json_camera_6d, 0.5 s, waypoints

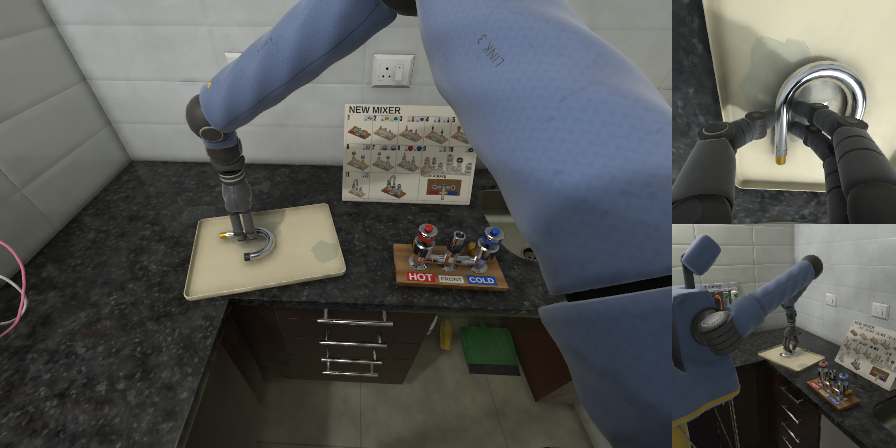R -255 16 834, -1 72 70, 19 69 -70, 15, tips 0 -20 176, 15 18 178, -15 17 178. Base. Head -6 44. Camera 619, 0 -72 -70
{"arm": {"position": [-0.255, 0.016, 0.834], "rotation": [0.981, -0.131, 0.144, 0.195, 0.685, -0.702], "gripper": 0.015, "thumb": [0.000, -0.020, 0.176], "index": [0.015, 0.018, 0.178], "middle": [-0.015, 0.017, 0.178]}, "base": [0.000, 0.000, 0.000], "head": [-0.102, 0.766]}

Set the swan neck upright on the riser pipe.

{"arm": {"position": [-0.254, 0.006, 0.826], "rotation": [0.981, -0.130, 0.145, 0.195, 0.686, -0.701], "gripper": 0.000, "thumb": [0.000, 0.014, 0.157], "index": [0.015, -0.009, 0.166], "middle": [-0.015, -0.010, 0.165]}, "base": [0.000, 0.000, 0.000], "head": [-0.100, 0.766]}
